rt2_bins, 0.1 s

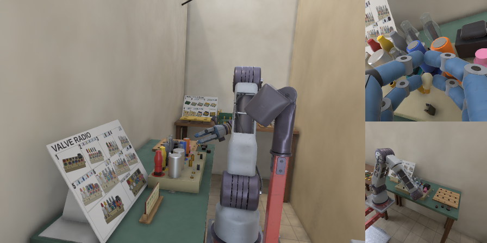R 504 -392 129, 86 43 -29, 28 -86 -43, 0, tips 18 -9 144, 18 5 143, -18 15 146, -18 -13 146. Base. Camera 406 777 426, 15 -97 -18, -99 -16 4

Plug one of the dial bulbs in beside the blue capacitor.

0 129 139 131 114 109 122 242 128 128 128 128 126 127 128 127 127 128 130 127 128 128 128
